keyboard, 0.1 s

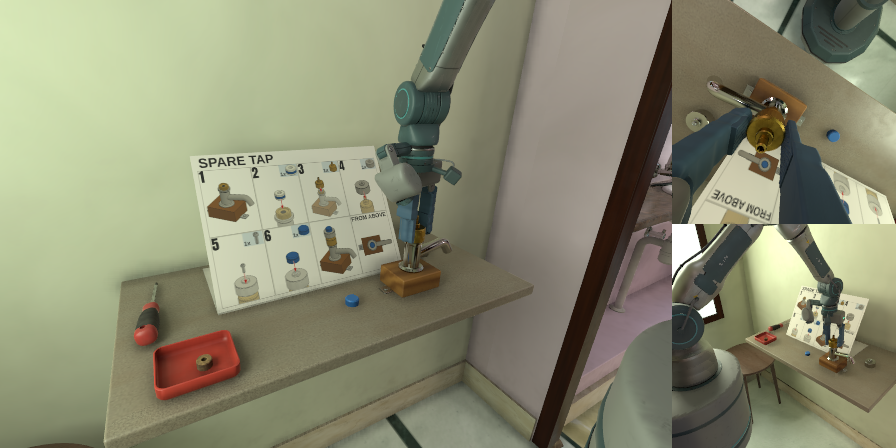R 151 261 632, 1 100 0, -74 0 -67, 41. Base. Camera 381, 1 36 93, 100 -2 0

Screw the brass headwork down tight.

> a1 w3 e11 x10
